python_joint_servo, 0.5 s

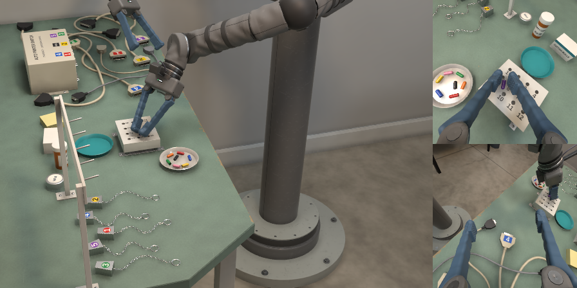R joints 26 72 -34 113 134 -68 110, 453 -241 147, 14 77 -62, 92 13 38, 124. L joints 88 4 -118 76 61 -69 -62, 704 -35 59, 71 0 -70, 0 -100 0, 12. Camera 1866 1102 1128, -66 -50 -57, -62 79 3
right.servo_j([0.458, 1.261, -0.600, 1.976, 2.336, -1.185, 1.921])
right.gripper.move(0.124)
left.servo_j([1.528, 0.065, -2.051, 1.333, 1.065, -1.204, -1.080])
left.gripper.move(0.012)

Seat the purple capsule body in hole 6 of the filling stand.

left.servo_j([1.561, 0.055, -1.976, 1.203, 1.414, -1.180, -1.430])
left.gripper.move(0.000)
